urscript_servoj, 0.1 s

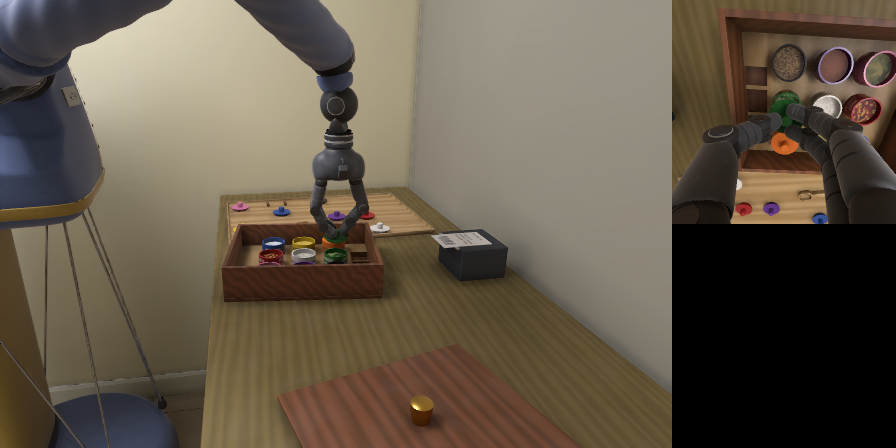R joints 117 49 -127 114 -69 9 -14, 691 -333 111, 0 0 -100, -97 25 0, 4, tips 0 -14 176, 15 12 177, -15 12 177. Torso joints 671. Base. Camera 386 -1275 475, 29 90 -34, 95 -30 1
servoj([2.0479, 0.8557, -2.2111, 1.9975, -1.2057, 0.1641, -0.2459])
rq_move(248)
set_thumb([0.000, -0.014, 0.176])
set_index([0.015, 0.012, 0.177])
set_middle([-0.015, 0.012, 0.177])
set_torso([0.671])
set_base([0.000, 0.000, 0.0000])

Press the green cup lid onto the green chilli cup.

servoj([2.0222, 0.8574, -2.2135, 1.9966, -1.1920, 0.1408, -0.2467])
rq_move(255)
set_thumb([0.000, -0.010, 0.174])
set_index([0.015, 0.009, 0.176])
set_middle([-0.015, 0.009, 0.176])
set_base([0.000, 0.000, 0.0002])
